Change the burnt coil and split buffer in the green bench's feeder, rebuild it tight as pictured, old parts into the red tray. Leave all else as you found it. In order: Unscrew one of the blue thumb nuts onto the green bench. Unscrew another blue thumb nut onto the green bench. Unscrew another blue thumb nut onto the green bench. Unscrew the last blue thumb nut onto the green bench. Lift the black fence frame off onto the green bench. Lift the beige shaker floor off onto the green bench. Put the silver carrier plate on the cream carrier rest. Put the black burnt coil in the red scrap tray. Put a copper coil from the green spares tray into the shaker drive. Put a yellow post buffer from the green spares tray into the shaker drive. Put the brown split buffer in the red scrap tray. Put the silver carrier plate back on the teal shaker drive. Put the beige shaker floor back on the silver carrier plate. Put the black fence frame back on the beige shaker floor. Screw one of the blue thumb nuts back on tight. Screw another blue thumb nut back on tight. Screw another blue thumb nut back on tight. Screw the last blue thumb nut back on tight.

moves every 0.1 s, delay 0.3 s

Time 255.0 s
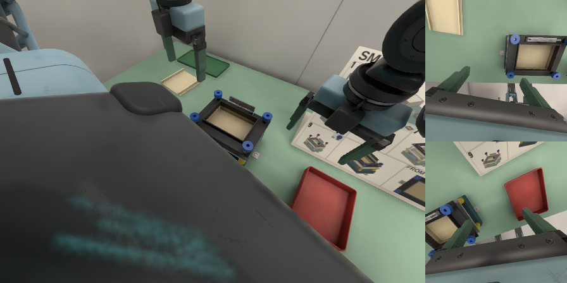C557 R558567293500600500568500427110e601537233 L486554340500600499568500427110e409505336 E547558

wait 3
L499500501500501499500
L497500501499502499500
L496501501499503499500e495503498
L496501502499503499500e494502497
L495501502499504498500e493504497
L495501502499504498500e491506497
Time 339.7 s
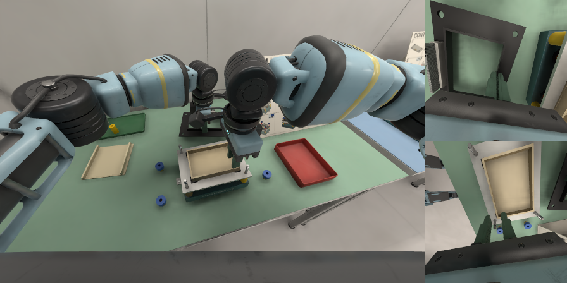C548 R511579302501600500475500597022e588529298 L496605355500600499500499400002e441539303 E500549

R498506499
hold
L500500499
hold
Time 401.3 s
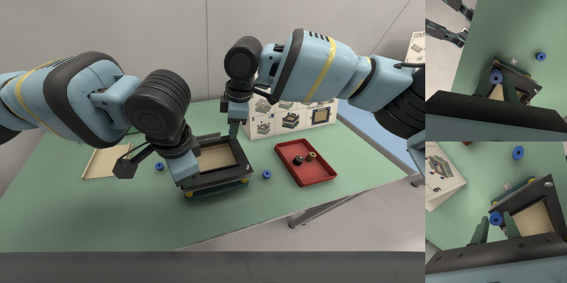C548 R518582332500600500494500400041e588530299 L485582292501600500451501587039e408532297 E500549

R500500500500440500500 L500500500501441499500
R500501500500440499504e500502501 L500501500500440499500e499493498
R500500500500440499500 L500500500500440499500
R500500500500440499500 L500499500500440499500
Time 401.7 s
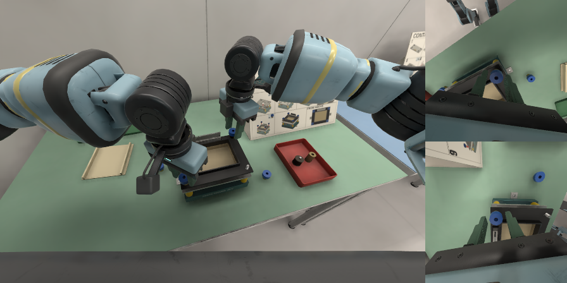C548 R518582333500600500567501426035e588532299 L486582292500600500404500526034e408530296 E500549

R500500500500440500500e500502500 L500500499500440499500e500492499
R500500500500440500500 L500500500499440499500
R500500500500440500500 L500500500499440499500e502490498
R500500500500440499500 L500500500500440499500
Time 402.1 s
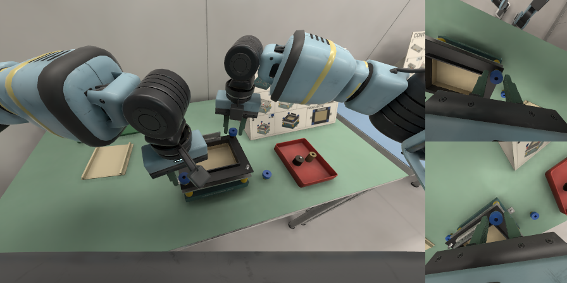C548 R518581332500600500600500505035e588533299 L486582292501600501419501442034e408526296 E500549

R500500500501441499500e500500500 L500500500500440500500
R500500500501441500500 L500500500499440499500
R500500500500440500500 L500500500500440499500e499492498
R500501500500440499500 L500500500500440499500
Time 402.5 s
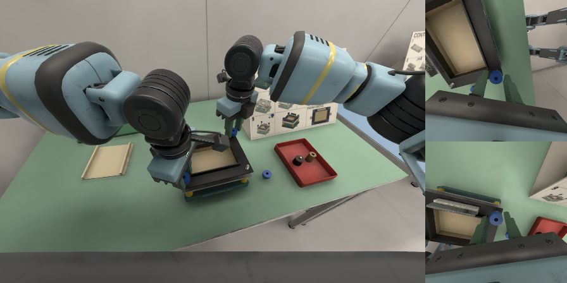C548 R518581332500600500559500581035e588534299 L486582292500600500494500400034e408522295 E500549

R500500500500440499500 L500500500500441499500e501490498
R500500500500440500500 L500500500499440499500
R500500500500440500500e501499500 L500500500499440499500e501487498
R500501500501440500500 L500500500500440499500
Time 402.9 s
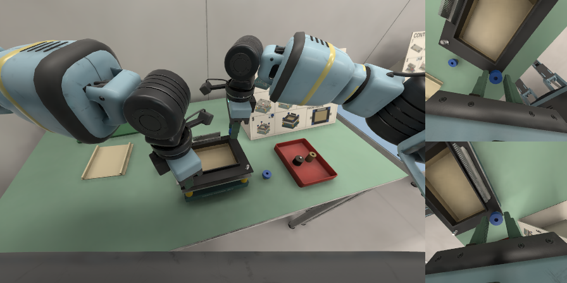C548 R518582332500600500474500597035e588535299 L486582292501600501574500433034e408519294 E500549

R500500500501440500500 L500499500500440499500
R500500500501440499500e500501500 L500500500500440499500e502490497
R500500500500440499500 L500500501500440499500
R500500500500441500497 L500500500500441499497e503487496
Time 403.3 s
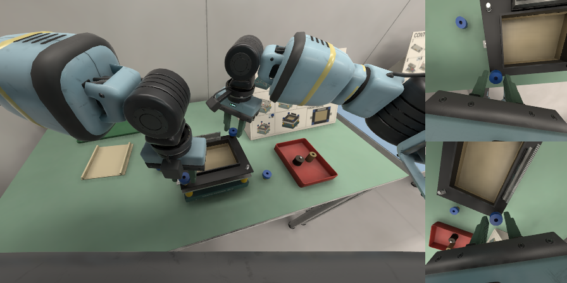C548 R518581332499600500409499541035e588535299 L486581292501600500599499515034e409514293 E500549

R500500500500445500500 L500500500500445499500
R500499500501453500500 L500500500500453499500
R500501500500472500500 L500500500499472499500
R500501500500490500500 L500500500499490500500
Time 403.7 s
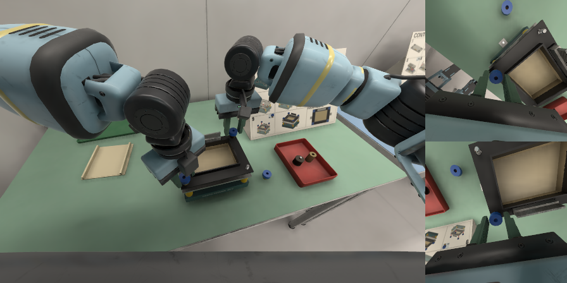C548 R518581333500600500410500457032e588536299 L486582292500600501553499585031e410509291 E500549

R500500500
hold
hold
hold
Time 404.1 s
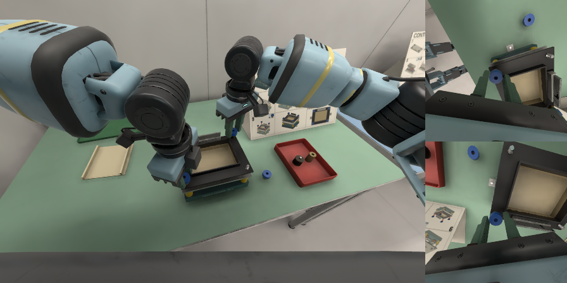C548 R518582332500600500423500436032e588537299 L486582292500600500530500595031e410508291 E500549

R500500500500520500483e500496500 L500500500501520500483
R500500500500540500500 L500500500501540500500e499507502
R500500500499552500500 L500500499500552501500
R500500500499557501500 L500500500500557501500e499509503
R500500500500559501500 L500500500500560501500
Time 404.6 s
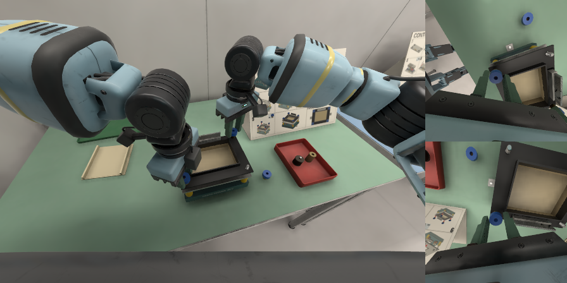C548 R518581333500600501412500453026e588535299 L486582292500600500548500588027e410510291 E500549

R500500500500560500500e500497500 L500500501500560501500
R500500500500560500500 L500500501500560501500
R500500500500560501500 L500500500500560501500e499510503
R500500500500560501500 L501500500500560501500
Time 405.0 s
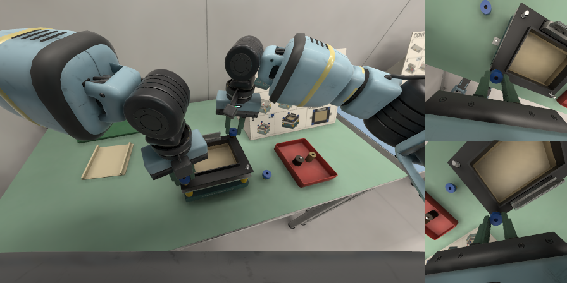C548 R518582333500600500406500534025e588535299 L486582292500600500598500522026e409515293 E500549

R500500500500560501500 L501500500500560501500e500506503
R500500500500560501500e501497500 L501500500500560501500
R500500500500560501500 L501500500501560501500
R500500500500560501500 L501500500501560501500
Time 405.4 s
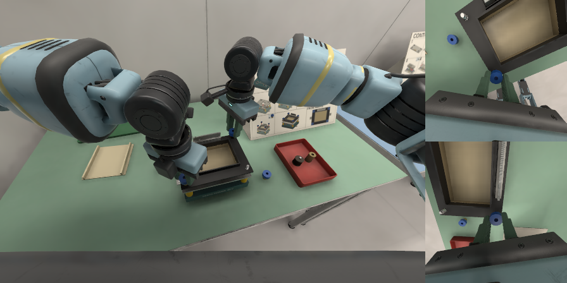C548 R518582333500600500467500594025e588536299 L486582292501600500579499438025e408520294 E500549

R500500500500560501500e500497500 L501500500501560501500
R500500500500560501500 L501500500501560501500
R500500499500560501500 L501500500501560501500e500507502
R500500499500560501500 L501500500500560500500
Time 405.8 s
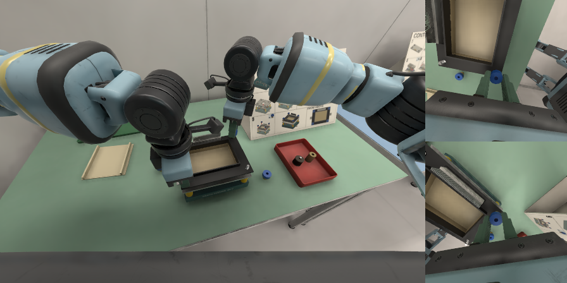C548 R518582333501600500553500585025e588534299 L486582292500600500502500400025e408523295 E500549

R500500499500560501500e501497499 L501500500500560501500e500505502
R500500499500560501500 L501500500501560501500
R500500499500560501500 L501500500501560501500
R499500499500560501500e501497499 L501500500500560501500e500506502
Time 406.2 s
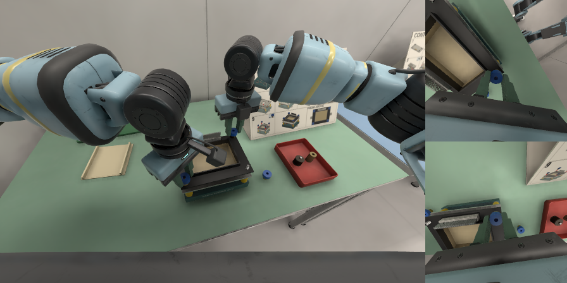C548 R518581332500600500599500513025e588533299 L485581292501600500424500435025e408526296 E500549

R499500499500560501500 L501500500500560501500
R499500499500560501500 L501500500500560501500
R499500500500559501500e502496499 L501500500500559501500e501505501
R499500500501555501500 L501500500501555501500
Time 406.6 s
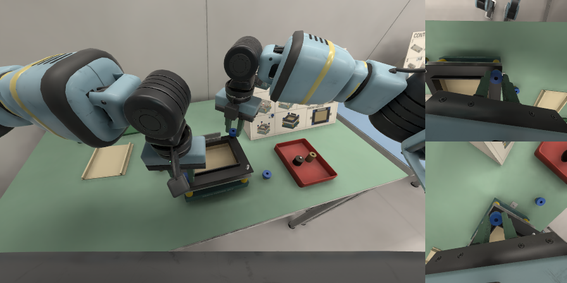C548 R518582333501600500572499431025e588532299 L486582292501600500402501519025e408530296 E500549

R499500500501544501514 L501500500501544501514
R499500500501508501509 L501500500501509500509
R500500500501472501500 L500501500500473500500e499494499
R501500500500451500500 L500501499500451500500
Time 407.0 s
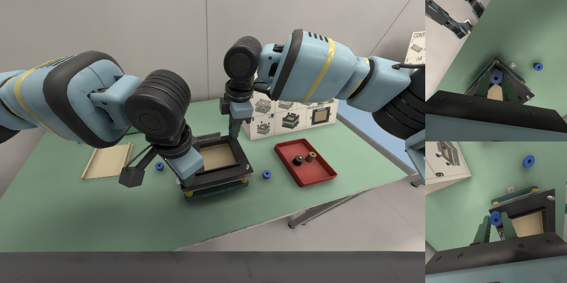C548 R518582333501600500498500400026e588531299 L485582292500600500447500585025e408532297 E500549

R500500500500443500500e501502500 L500500500500443499500
R500501500500440499500 L500500500500440499500
R500499500501440499500 L499499500500440499500e501493499
R500499500501440500500e500501500 L500499500500440499500
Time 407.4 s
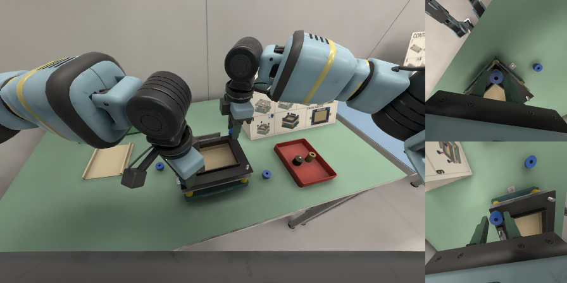C548 R518582333500600500539500408034e588532299 L486582292500600500417500556034e408531297 E500549

R501500500500440500500 L500500500500440499500
R500500500500440500500 L500500500500440499500
R500502500500440499500e499502501 L500501500499440500500e501492499
R500500500501440499500 L500500500499440499500
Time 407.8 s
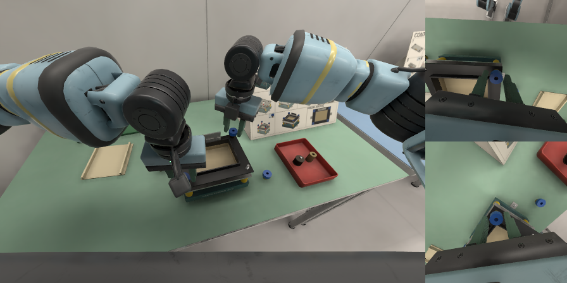C548 R518582333500600501596501472034e588533299 L486582292501600501404501471034e408527296 E500549

R500499500501440499500 L500500500500440499500
R500500500500440499500e499501500 L500499500500440499500e501491498
R500500500500440499500 L500499500500440499500
R500500500500440500500 L500500500500440499500e500491498
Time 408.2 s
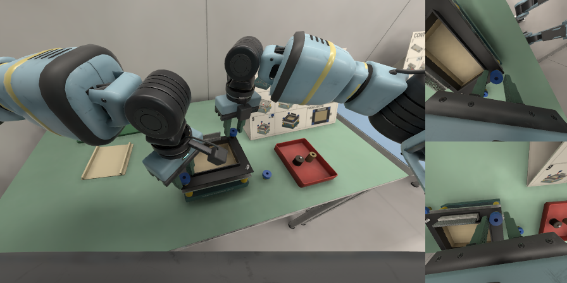C548 R518582333500600501582500557034e588534299 L486582292501600500462500407034e408524295 E500549

R500501500500440500500 L500501500499440499500
R500500500500441500500e500500500 L500500500499440499500e502489498
R500500500500441499500 L500499500500440499500
R500500500501440499500 L500500500500440499500
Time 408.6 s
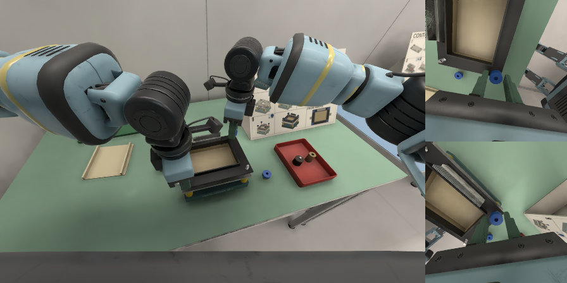C548 R518582333500600500507500600034e588535299 L486582292501600501548500412034e408521294 E500549

R500500500501440500500 L500500500499441499500e502489497
R500500500500440500500 L500500500499441499500
R500500500500440499500e500499500 L501500500500440499500
R500500500500440499500 L500500500500440500500
